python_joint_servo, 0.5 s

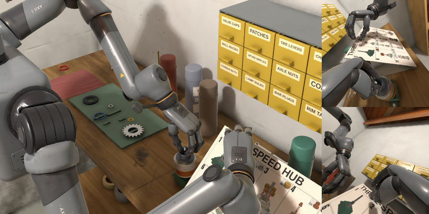R joints -10 22 41 120 109 -71 -56, 473 -358 1131, 62 55 -56, 40 39 83, 12, tips 17 32 124, 25 61 124, 6 61 124, -14 61 121. L joints 116 23 -119 106 50 -14 75, 447 -196 1032, 1 0 -100, -35 94 -1, 16, tips 17 -32 123, 25 -62 125, 6 -66 125, -13 -41 58. Torso joints 754. Base. Camera -139 -918 1780, 48 69 -54, 80 -60 -5
right.servo_j([-0.182, 0.381, 0.710, 2.098, 1.903, -1.242, -0.985])
right.gripper.move(0.012)
right.move_thumb(0.017, 0.032, 0.124)
right.move_index(0.025, 0.061, 0.124)
right.move_middle(0.006, 0.061, 0.124)
right.move_ring(-0.014, 0.061, 0.121)
left.servo_j([2.016, 0.398, -2.075, 1.858, 0.872, -0.238, 1.305])
left.gripper.move(0.016)
left.move_thumb(0.017, -0.032, 0.123)
left.move_index(0.025, -0.062, 0.125)
left.move_middle(0.006, -0.066, 0.125)
left.move_ring(-0.013, -0.041, 0.058)
torso.move(0.754)
base.move(0.000, 0.000, 0.000)

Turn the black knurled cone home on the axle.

right.servo_j([-0.181, 0.382, 0.711, 2.097, 1.904, -1.243, -0.984])
right.move_thumb(0.017, 0.032, 0.123)
right.move_index(0.025, 0.061, 0.125)
right.move_middle(0.006, 0.061, 0.125)
left.servo_j([2.082, 0.150, -2.360, 1.337, 0.446, 0.790, 1.158])
left.gripper.move(0.001)
left.move_thumb(0.019, -0.051, 0.117)
left.move_index(0.024, -0.052, 0.121)
left.move_middle(0.006, -0.055, 0.121)
left.move_ring(-0.013, -0.043, 0.056)
torso.move(0.753)
